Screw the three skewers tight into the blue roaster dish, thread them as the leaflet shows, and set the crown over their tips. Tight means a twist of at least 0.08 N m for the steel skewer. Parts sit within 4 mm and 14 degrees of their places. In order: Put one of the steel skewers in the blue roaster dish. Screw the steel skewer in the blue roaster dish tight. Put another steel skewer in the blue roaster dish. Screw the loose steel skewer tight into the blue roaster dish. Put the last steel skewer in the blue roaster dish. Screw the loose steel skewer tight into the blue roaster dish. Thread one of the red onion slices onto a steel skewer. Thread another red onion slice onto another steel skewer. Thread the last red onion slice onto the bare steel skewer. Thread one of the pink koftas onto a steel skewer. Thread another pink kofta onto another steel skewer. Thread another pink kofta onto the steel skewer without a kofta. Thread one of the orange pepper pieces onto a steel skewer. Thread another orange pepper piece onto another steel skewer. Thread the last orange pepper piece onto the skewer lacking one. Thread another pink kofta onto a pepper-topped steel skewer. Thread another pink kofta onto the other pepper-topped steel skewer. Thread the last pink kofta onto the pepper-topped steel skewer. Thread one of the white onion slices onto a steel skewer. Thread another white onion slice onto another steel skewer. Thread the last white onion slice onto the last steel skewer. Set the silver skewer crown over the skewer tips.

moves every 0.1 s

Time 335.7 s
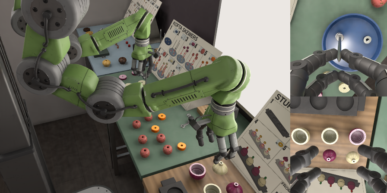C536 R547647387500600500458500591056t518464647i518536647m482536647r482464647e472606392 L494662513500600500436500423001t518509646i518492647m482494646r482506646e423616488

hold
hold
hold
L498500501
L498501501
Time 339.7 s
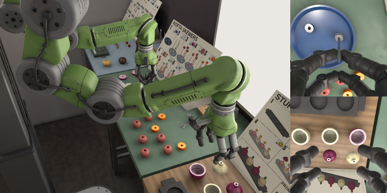C536 R547647387500600500458500591056t518464647i518536647m482536647r482464647e472606392 L497665506500600501600500492000t518508645i518492646m482495645r482505645e422602486

L491501505499558500500
L492501506500558500500e494502499
L493501508500558500500e495504500
L495501509500557500500e497502500
L497501509500557500500e500500501
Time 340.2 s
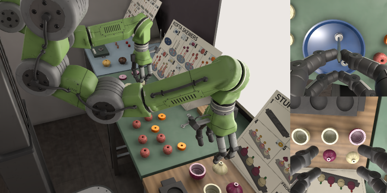C536 R546647387500600500458500591056t518464647i518536647m482536647r482464647e473606392 L493665509500600500543500410000t518508645i518492646m482495645r482505645e419601486

L499501509500556500500
L500501508500549500500
L501501506500538500500
L501501503500522500500
hold
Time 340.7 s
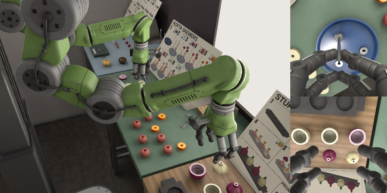C536 R546647387500600500458500591056t518464647i518536647m482536647r482464647e473606392 L493665512501600500470500405000t518508645i518492646m482495645r482505645e420600487

hold
hold
L500499500500500500500
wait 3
L500501499500498500500t500491496i499514494m500512494r500488494
L500501498500494500500t500499499i500503499m500502499r500498499e501505500
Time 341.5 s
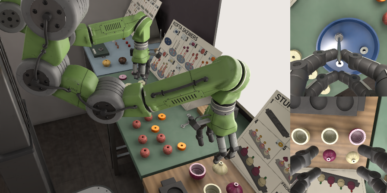C536 R547647387500600500458500591056t518464647i518536647m482536647r482464647e473606392 L493665512500600500470500404000t518508646i518492646m482495645r482505645e420600487

L499501496500484501500t500501500i500499500m500499500r500501500
L499501494500473501500t500501500i500499500m500498500r500502500
L499501493500459500500t500502500i500498500m500498500r500502500
L500501491500448500500t500503500i500498500m500497500r500503500
L502500490500442500500t500507500i500494499m500493500r500507500
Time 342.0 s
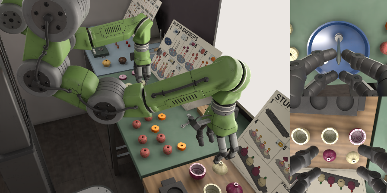C536 R547647387500600500458500591056t518464647i518536647m482536647r482464647e473606392 L493665509500600500526500404006t518511646i518489647m482492646r482508646e419603486

L503499491500441500500t500505501i500493500m500493501r500507501
L505499493500441500500m500494501r500506501
L507500494500441500500i500497501
L508500496501441500500i500499500r500502500
L508500499501441500500i500501500m500499500
